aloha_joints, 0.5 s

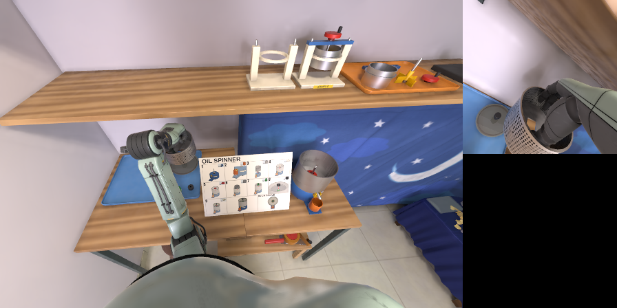R joints 1 28 125 -29 -104 14, 654 -104 1123, 21 -18 -96, 78 -56 28, 67, tips 20 21 149, 30 112 150, 8 102 151, -13 48 80. Torso joints 648. Base. Head -30 47. Camera 99 -40 1628, 59 -34 -73, -50 -86 0
[0.021, 0.497, 2.173, -0.504, -1.809, 0.245, 0.58, 0.020, 0.021, 0.149, 0.030, 0.112, 0.150, 0.008, 0.102, 0.151, -0.013, 0.048, 0.080, 0.648, 0.000, 0.000, 0.000, -0.527, 0.823]

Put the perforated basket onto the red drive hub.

[0.313, 0.474, 2.300, -0.275, -1.815, 0.100, 1.00, 0.023, -0.011, 0.144, 0.030, 0.112, 0.150, 0.006, 0.143, 0.142, -0.013, 0.048, 0.079, 0.648, 0.000, 0.000, 0.000, -0.527, 0.823]
